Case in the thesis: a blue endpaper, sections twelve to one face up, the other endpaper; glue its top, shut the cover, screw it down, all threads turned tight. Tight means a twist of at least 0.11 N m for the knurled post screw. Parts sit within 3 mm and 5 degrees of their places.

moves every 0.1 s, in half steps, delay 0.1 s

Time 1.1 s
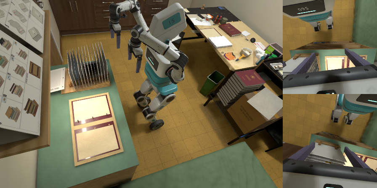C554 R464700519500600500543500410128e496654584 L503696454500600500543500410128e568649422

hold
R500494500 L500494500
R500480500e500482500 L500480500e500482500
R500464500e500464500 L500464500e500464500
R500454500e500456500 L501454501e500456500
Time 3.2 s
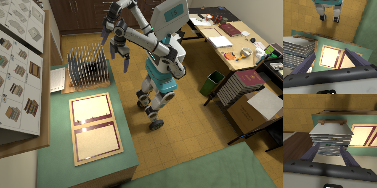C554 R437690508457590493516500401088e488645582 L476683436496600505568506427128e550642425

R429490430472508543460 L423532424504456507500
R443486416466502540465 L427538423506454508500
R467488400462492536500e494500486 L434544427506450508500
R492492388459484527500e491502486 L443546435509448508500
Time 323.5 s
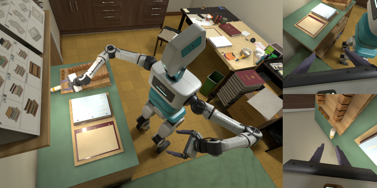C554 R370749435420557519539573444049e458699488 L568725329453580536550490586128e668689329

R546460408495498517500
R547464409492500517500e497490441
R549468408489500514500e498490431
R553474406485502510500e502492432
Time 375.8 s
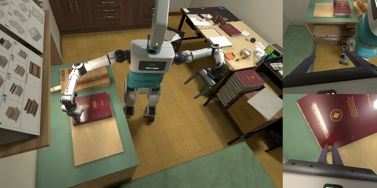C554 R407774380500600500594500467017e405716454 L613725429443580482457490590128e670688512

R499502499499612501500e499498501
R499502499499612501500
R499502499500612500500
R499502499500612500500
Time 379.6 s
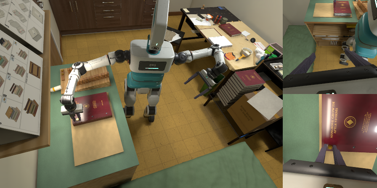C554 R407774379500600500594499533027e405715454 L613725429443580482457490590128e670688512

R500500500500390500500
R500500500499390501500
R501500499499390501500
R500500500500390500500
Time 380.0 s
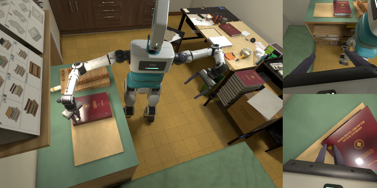C554 R407774379500600500539500592027e405715454 L613725429443580482457490590128e670688512

R500500500500390500500
R500500500500390500500
R500500500500390500500
R500500500500390500500e497488503
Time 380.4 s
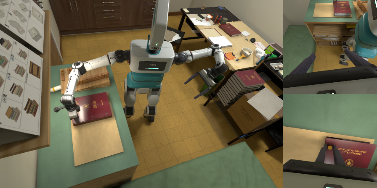C554 R407774379500600500458500591027e405715454 L613725429443580482457490590128e670688512

R500500500500390500500
R500500500500390500500
R500500500500398500500
R500500500500436500500
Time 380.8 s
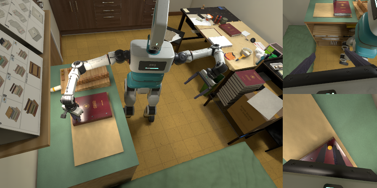C554 R407774379500600500405500531027e405713454 L613725429443580482457490590128e670688512

hold
hold
R500500500500500500473
hold
hold
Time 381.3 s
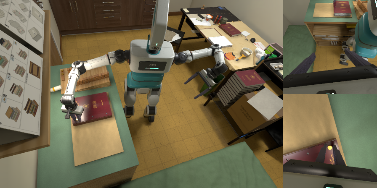C554 R407774379500600500401500512027e405713454 L613725429443580482457490590128e670688512

hold
hold
hold
R500500500500508500500
R500500500500546500500
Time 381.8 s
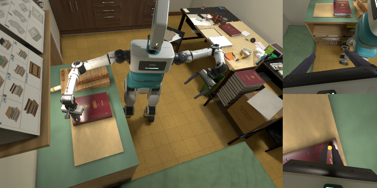C554 R407774379500600500401500512017e405713454 L613725429443580482457490590128e670688512

R500498500500588500500
R500498500500606500500
R500496500500610500500
R501496499500610500500
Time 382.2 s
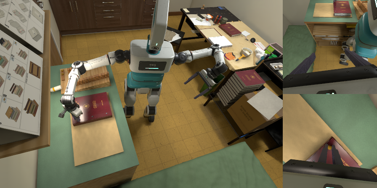C554 R407774379500600500422500562017e405714454 L613725429443580482457490590128e670688512

R501496499500610500500
R501496499500610500500
R501496499500610500500
R501496499500610500500
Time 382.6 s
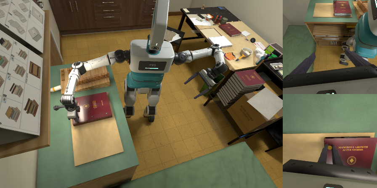C554 R407774380500600500494500600017e405715454 L613725429443580482457490590128e670688512

R501496499500610500500
R503496497500610500500e500494497
R501496496500610500500
R501496496500610500500
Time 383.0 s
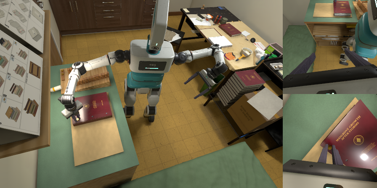C554 R407774380500600501570500572017e405715454 L613725429443580482457490590128e670688512

R501496496499610501500
R501496496497610500500
R500496494497610500500
R499496496497610500500
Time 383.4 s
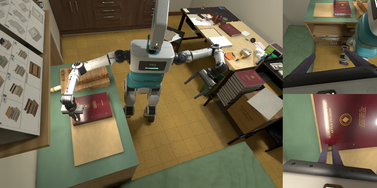C554 R407774380500600501600500497017e405715454 L613725429443580482457490590128e670688512

R499496496499610501500
R499496496499610501500
R499496496499610501500
R499496496499610501500
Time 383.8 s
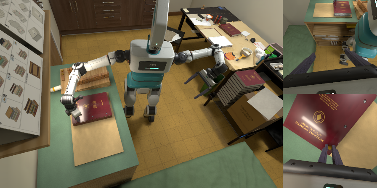C554 R407774380501600501565500424017e405716454 L613725429443580482457490590128e670688512

R497496497499610501500
R497496497499610501500
R497496497499612501500e499494499
R497496497499612501500
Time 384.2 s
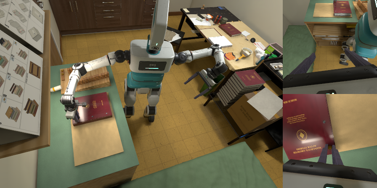C554 R408774380501600500488500401017e405717454 L613725429443580482457490590128e670688512

R497496497499610501500
R499496499500610500500
R499496499500602500500
R497496500500564500500
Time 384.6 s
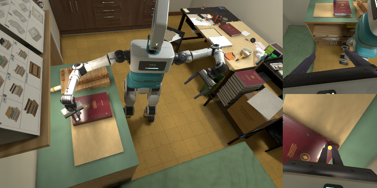C554 R407774379500600500418500443017e405717454 L613725429443580482457490590128e670688512

hold
R500496500500504500500
hold
hold
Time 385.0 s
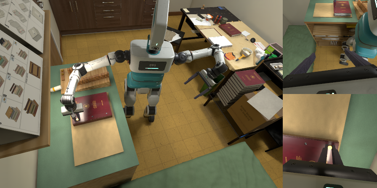C554 R407774379500600500405500468017e405718454 L613725429443580482457490590128e670688512

R500496500500498500510
hold
hold
hold
R499498501
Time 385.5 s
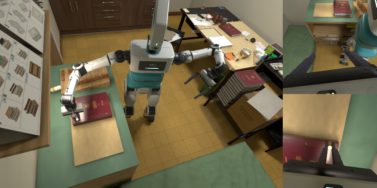C554 R407774379500600500405500468023e405718454 L613725429443580482457490590128e670688512

hold
R500502500501494501500
R500502500500454500500
R501500501500412500500
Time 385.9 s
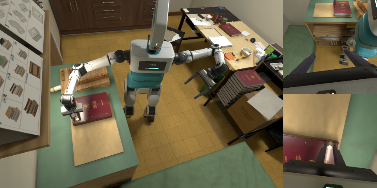C554 R407773379500600500406500466027e406718454 L613725429443580482457490590128e670688512

R501500501500394500500
R500500500500390500500
R499502499500390500500
R500502500500390500500
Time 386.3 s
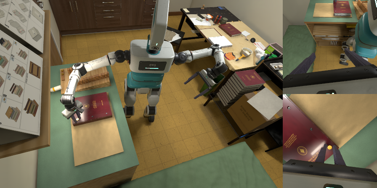C554 R407773379500600500453500412027e405717454 L613725429443580482457490590128e670688512

R500500500500390500500
R500500500500390500500
R500500500500390500500
R500500500500390500500e499492499
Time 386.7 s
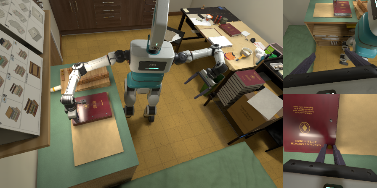C554 R407774379500600500534500406027e405717454 L613725429443580482457490590128e670688512

R500500500500390500500
R500500500500390500500
R500502500500390500500
R500502500500390500500
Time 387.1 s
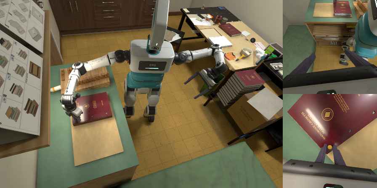C554 R407774379500600500592500462027e405716454 L613725429443580482457490590128e670688512

R500500500500390500500
R500500500500390500500
R500500500500390500500
R500500500499390501500
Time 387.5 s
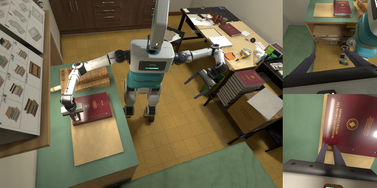C554 R407774379500600500590499543027e405716454 L613725429443580482457490590128e670688512

R500500500499390501500
R500500500500390500500
R500500500500390500500e499492499
R500500500500390500500
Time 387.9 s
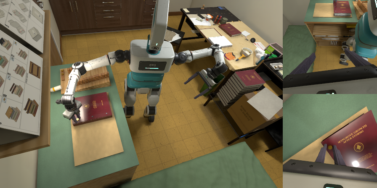C554 R407774379500600500529500596027e405715454 L613725429443580482457490590128e670688512

R500498500500390500500
R500500500500390500500
R500500500500390500500
R500500500500390500500
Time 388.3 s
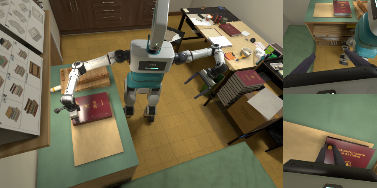C554 R407774379500600500449500586027e405714454 L613725429443580482457490590128e670688512

R500500500500390500500
R500500500500398500500
R500500500500438500500
R500500500500478500500
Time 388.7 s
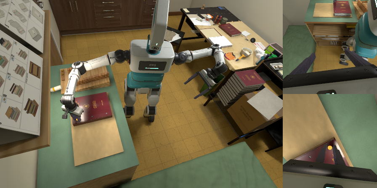C554 R407774379500600500402500522027e405714454 L613725429443580482457490590128e670688512

hold
R500500500500500500473
hold
hold
hold
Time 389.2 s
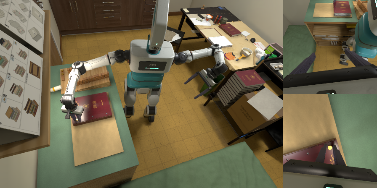C554 R407774379500600500401500512027e405714454 L613725429443580482457490590128e670688512

hold
hold
R500500500500508500500
R500500500500546500500
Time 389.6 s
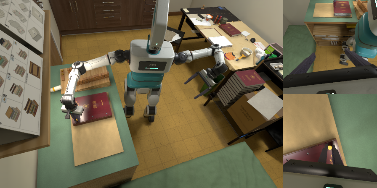C554 R407774379500600500401500513017e405714454 L613725429443580482457490590128e670688512

R500498500500588500500
R500498500500606500500
R500496500500610500500e499494501
R500496500500610500500
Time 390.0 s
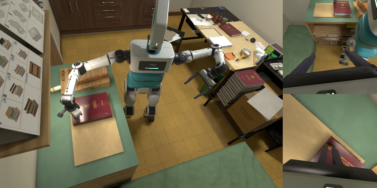C554 R407774379500600500429500570017e405715454 L613725429443580482457490590128e670688512

R501496499500610500500
R501496499499610501500
R501496499499610501500
R501496499500610500500
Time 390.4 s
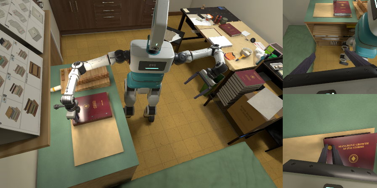C554 R407774380500600500504500600017e405714454 L613725429444580482457490590128e670688512

R501496499499610499500
R501496499499610499500
R501496496500610500500
R501496496500610500500
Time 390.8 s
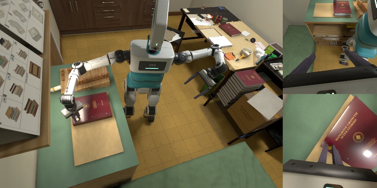C554 R407774380500600500577500564017e405715454 L613725429443580482457490590128e670688512

R501496496500610500500
R500496497497610500500
R500496497497610500500e497494503
R499496496499610501500
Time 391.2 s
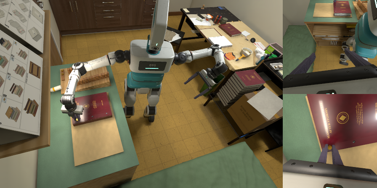C554 R407774380500600501599500487017e405716454 L613725429443580482457490590128e670688512

R499496496499610501500
R499496496499610501500
R499496496499610501500
R499496496499612501500
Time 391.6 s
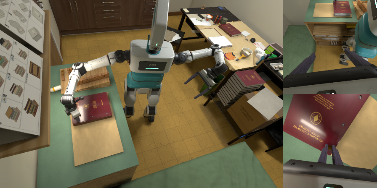C554 R407774380501600501557500418017e405716454 L613725429443580482457490590128e670689512

R497496497499612501500
R497496497499610501500
R497496497499610501500
R499496499499610501500e500500500
